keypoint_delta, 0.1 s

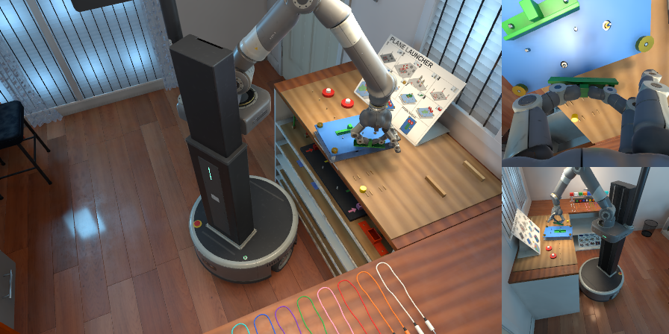R 415 1058 1020, 5 100 -1, 99 -5 -14, 8, tips 0 -19 157, 30 105 172, 0 13 159, -30 99 175. Base. Camera 1955, -4 76 65, 100 5 0

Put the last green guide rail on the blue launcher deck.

R476492546505500497488501508t500506497i500502499m500489495r500500500 B500500500
